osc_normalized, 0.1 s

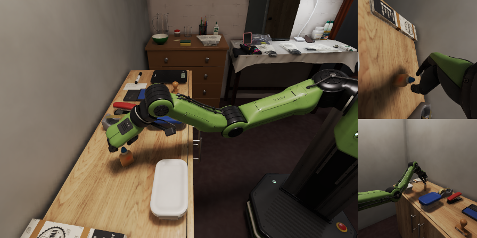R 672 -524 893, -5 -50 -87, 99 -11 0, 17, tips 15 24 124, 15 69 125, 6 43 73, -10 40 65. Camera 795 -100 1327, -51 -58 -64, -74 67 -3

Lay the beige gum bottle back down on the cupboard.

[0.001, 0.000, -0.023, 0.000, 0.000, 0.000, 0.60, 0.000, 0.000, 0.000, 0.000, 0.000, 0.000, 0.000, 0.000, 0.000, 0.000, 0.000, 0.000]
